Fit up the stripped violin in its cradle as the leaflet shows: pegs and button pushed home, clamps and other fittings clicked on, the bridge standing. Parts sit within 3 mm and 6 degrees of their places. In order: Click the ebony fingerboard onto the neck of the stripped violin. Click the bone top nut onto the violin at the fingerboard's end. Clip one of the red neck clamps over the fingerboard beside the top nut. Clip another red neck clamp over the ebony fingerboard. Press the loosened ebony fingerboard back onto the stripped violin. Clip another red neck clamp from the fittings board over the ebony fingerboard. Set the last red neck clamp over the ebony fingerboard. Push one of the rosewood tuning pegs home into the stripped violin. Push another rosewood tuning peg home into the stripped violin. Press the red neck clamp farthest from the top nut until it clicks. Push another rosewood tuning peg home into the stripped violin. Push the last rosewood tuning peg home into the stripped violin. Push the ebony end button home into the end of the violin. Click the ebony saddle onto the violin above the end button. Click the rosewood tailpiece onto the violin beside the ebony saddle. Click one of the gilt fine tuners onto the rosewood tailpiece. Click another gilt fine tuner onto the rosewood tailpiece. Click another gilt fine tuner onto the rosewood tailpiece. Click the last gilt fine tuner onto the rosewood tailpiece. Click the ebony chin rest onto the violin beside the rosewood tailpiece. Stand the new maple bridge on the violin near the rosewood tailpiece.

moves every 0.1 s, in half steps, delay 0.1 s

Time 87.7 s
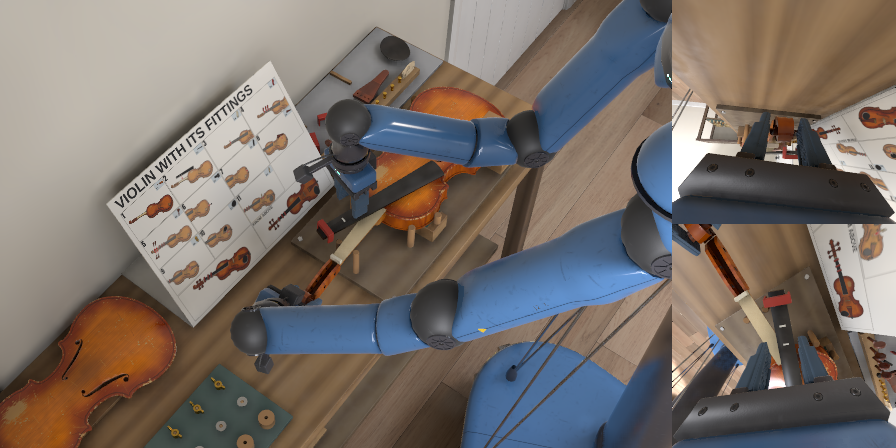C555 R495853503502600502444499583040e571812507 L473873465531570565415489552039e527798415

hold
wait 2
R500512502500502500500
R500526502
R502536500
R500538500
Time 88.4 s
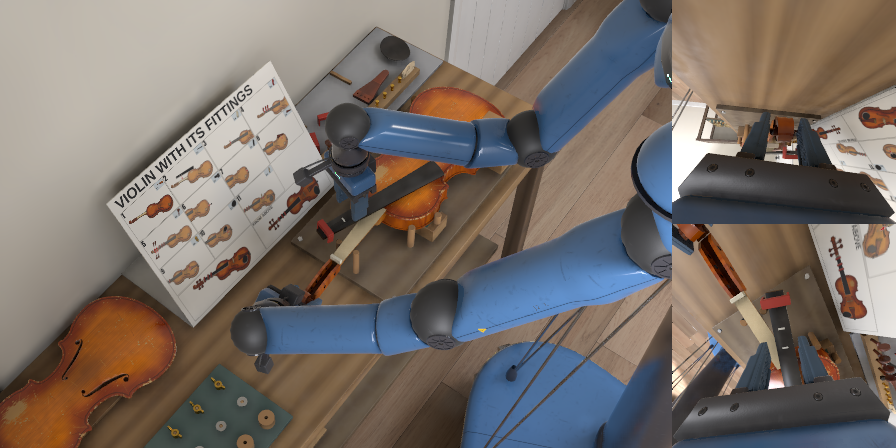C555 R494857504502600502445499584040e571813507 L473873465531570565415489552039e527798415

R500532500
R500522500
R502510500500502500500
hold
hold
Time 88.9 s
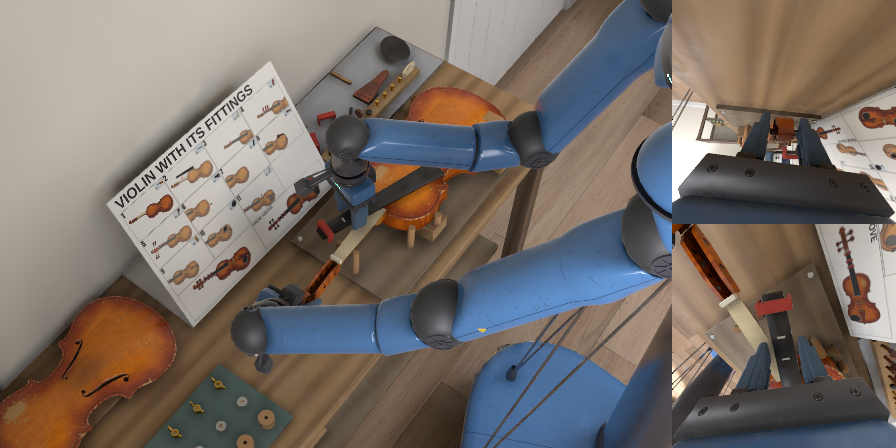C555 R495863504503600502446500584040e572813507 L473873465531570565415489552039e527798415

R500500500500500500480
hold
hold
R500498500
hold
hold
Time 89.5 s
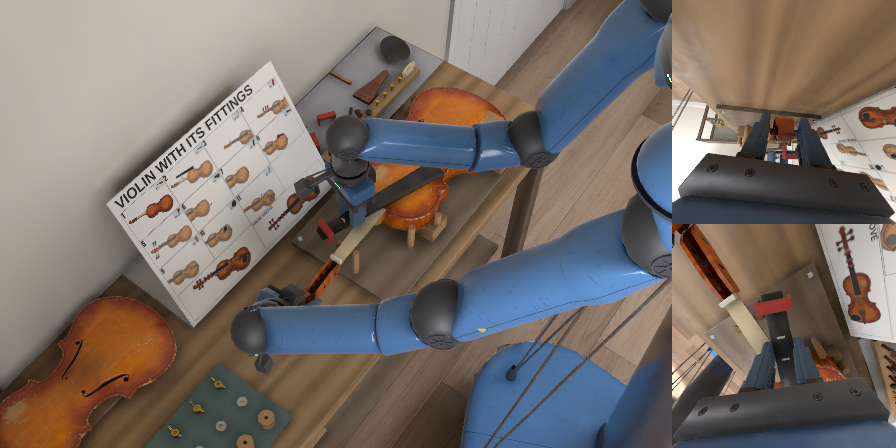C555 R495863504503600502446500584028e572813507 L473873465531570565415489552039e527798415

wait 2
R500482500500498500500
R502466498502494500500
R508472488504482496500
R514488480506472492500
R516498478506466492500
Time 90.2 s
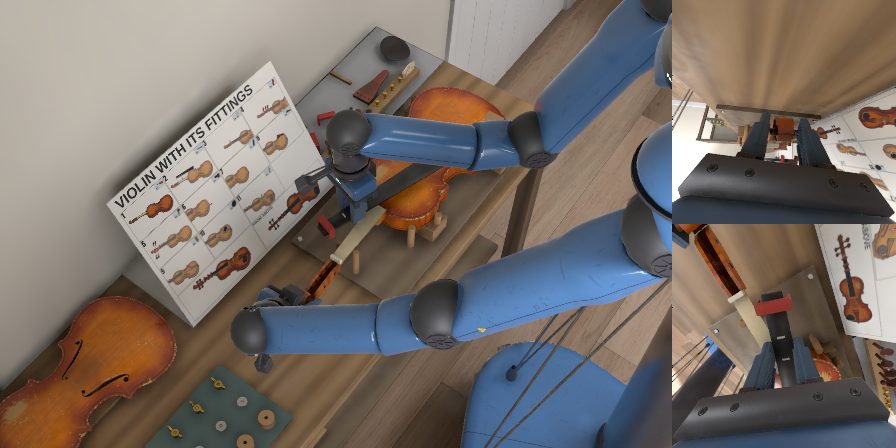C555 R495859503503600504440499580028e572813507 L473873465531570565415489552039e527798415

R516502478506466492500
R512508484504472494500
R508514490504482496500
R506512494502492498500
R502502498
